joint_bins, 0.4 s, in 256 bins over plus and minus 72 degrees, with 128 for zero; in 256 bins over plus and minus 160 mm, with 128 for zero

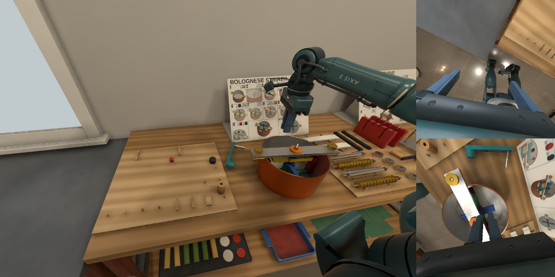R joints 107 77 -96 92 -85 102 -48, 425 -467 188, -1 0 -100, 89 -46 -1, 13. L joints 130 64 -89 125 -53 109 -113, 290 248 311, 0 0 -100, 0 -100 0, 110. Torso joints 336. Base. Head -24 36. Camera 109 -36 479, 74 -33 -59, -41 -91 0

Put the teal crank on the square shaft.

117 112 128 124 128 117 91 62 128 128 128 128 128 128 128 255 128 128 128 128 128 128
